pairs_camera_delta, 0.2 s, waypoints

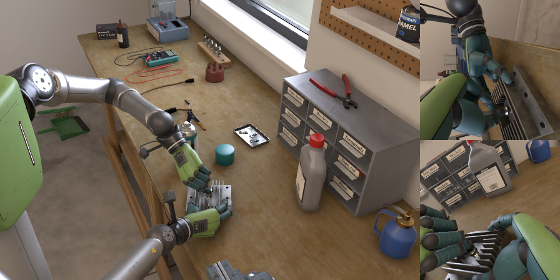R -5 181 1173, 4 -23 97, 100 2 -4, 79, tips 15 2 125, 24 95 126, 7 96 125, -10 43 56, -22 42 51. L -8 134 1188, 67 55 49, -9 -59 80, 0, tips 16 -36 124, 17 -56 126, 7 -45 63, -10 -43 56, -22 -42 51. Camera 887, -1 -80 -60

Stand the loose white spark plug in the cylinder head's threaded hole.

R: position x=+0 y=+0 z=+0 rotation rx=+0.0 ry=+0.0 rz=+0.0 grip=-15 thumb thumb_x=-1 thumb_y=+10 thumb_z=+1 index index_x=+0 index_y=-5 index_z=+1 middle middle_x=+0 middle_y=-5 middle_z=+0 ring ring_x=+0 ring_y=-1 ring_z=+0 little little_x=+0 little_y=+0 little_z=+0 | L: position x=+0 y=+2 z=+1 rotation rx=+0.0 ry=+0.0 rz=+0.4 thumb thumb_x=+3 thumb_y=-10 thumb_z=-3 index index_x=+1 index_y=+10 index_z=-4 middle middle_x=+0 middle_y=+0 middle_z=+0 ring ring_x=+0 ring_y=+0 ring_z=+0 little little_x=+0 little_y=+0 little_z=+0
